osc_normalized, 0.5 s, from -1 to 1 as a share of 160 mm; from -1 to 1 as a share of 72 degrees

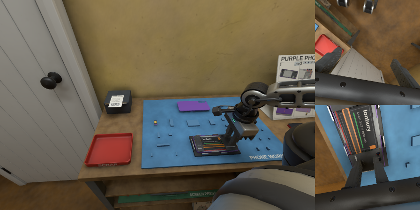R 208 -456 47, 1 0 -100, 84 -54 1, 26. L 300 150 305, 0 0 -100, 0 100 0, 110. Base. Head -35 39. Camera 110 -49 476, 63 -44 -64, -57 -82 0

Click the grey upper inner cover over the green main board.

[-0.002, -0.005, -0.053, 0.000, 0.000, 0.000, 0.53, 0.000, 0.000, 0.000, 0.000, 0.000, 0.000, -1.00, 0.000, 0.000, 0.000, 0.000, 0.000]
